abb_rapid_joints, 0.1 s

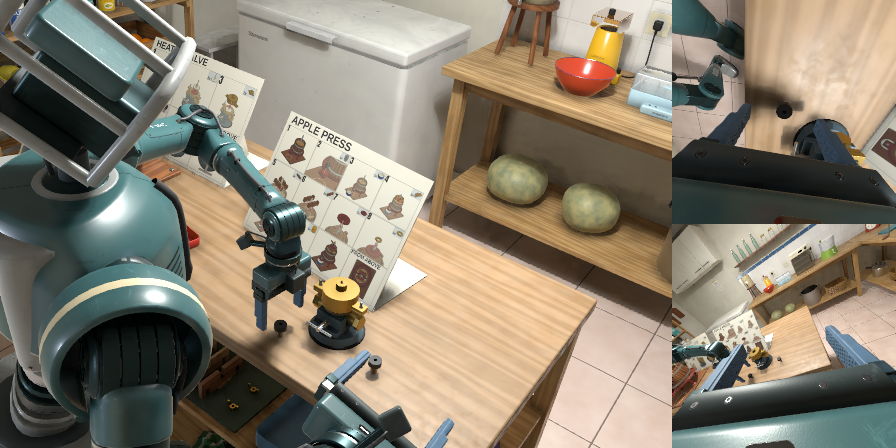R joints -10 29 62 138 -78 82 -7, 328 -343 357, 81 56 -18, 50 -82 -28, 110. L joints 73 44 -96 118 71 -81 10, 365 149 63, 0 0 -100, 91 41 0, 88. Torso joints 406. Base. Camera 3 -795 949, 37 75 -55, 92 -39 8
T_ROB_R: MoveAbsJ [-10.4,28.9,62.5,138.2,-77.8,81.9,-7.2], vmax, fine, tool0;
T_ROB_R: g_MoveTo 110.0;
T_ROB_L: MoveAbsJ [72.6,44.0,-95.6,117.5,70.6,-80.5,10.3], vmax, fine, tool0;
T_ROB_L: g_MoveTo 88.0;
Set_torso [405.6];
Set_base [0.0,0.0,0.0];

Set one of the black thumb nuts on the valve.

T_ROB_L: MoveAbsJ [72.1,43.8,-95.9,117.1,69.9,-80.0,10.1], vmax, fine, tool0;
Set_base [-0.1,-0.1,0.0];
